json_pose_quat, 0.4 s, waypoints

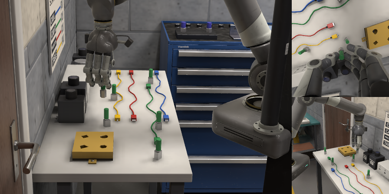R 467 370 1010, 0 -1 -100, -46 89 -1, 12, tips 0 -15 176, 30 27 178, 0 20 177, -30 27 178. Base. Camera -770 1349 1553, 67 -64 -36, -68 -73 3
{"arm": {"position": [0.467, 0.370, 1.010], "rotation": [0.001, -0.239, 0.971, -0.004], "gripper": 0.012, "thumb": [0.000, -0.015, 0.176], "index": [0.030, 0.027, 0.178], "middle": [0.000, 0.020, 0.177], "ring": [-0.030, 0.027, 0.178]}, "base": [0.000, 0.000, 0.000]}

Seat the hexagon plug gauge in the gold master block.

{"arm": {"position": [0.353, 0.460, 1.011], "rotation": [-0.002, -0.036, 0.999, -0.001], "gripper": 0.000, "thumb": [0.000, -0.010, 0.174], "middle": [0.000, 0.014, 0.174]}}
